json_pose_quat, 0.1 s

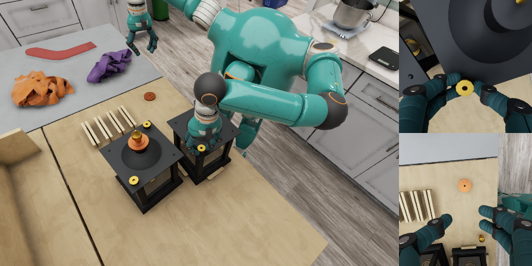R 271 -375 268, 0 0 -100, -93 37 0, 37, tips 0 -28 146, 12 26 147, -12 27 147. L 508 48 224, 1 0 -100, -72 70 0, 16, tips 0 18 145, 12 -15 146, -12 -16 147. Base. Camera 827 197 770, -53 -27 -80, -53 85 7
{"right": {"position": [0.271, -0.375, 0.268], "rotation": [0.001, -0.561, 0.828, 0.001], "gripper": 0.037, "thumb": [0.000, -0.028, 0.146], "index": [0.012, 0.026, 0.147], "middle": [-0.012, 0.027, 0.147]}, "left": {"position": [0.508, 0.048, 0.224], "rotation": [0.002, -0.389, 0.921, -0.001], "gripper": 0.016, "thumb": [0.000, 0.018, 0.145], "index": [0.012, -0.015, 0.146], "middle": [-0.012, -0.016, 0.147]}, "base": [0.000, 0.000, 0.000]}

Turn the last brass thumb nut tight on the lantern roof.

{"right": {"position": [0.271, -0.376, 0.268], "index": [0.012, 0.027, 0.146]}, "left": {"position": [0.508, 0.048, 0.225], "rotation": [0.003, -0.433, 0.901, -0.001], "gripper": 0.020, "thumb": [0.000, 0.020, 0.145], "index": [0.012, -0.018, 0.146], "middle": [-0.012, -0.019, 0.147]}}
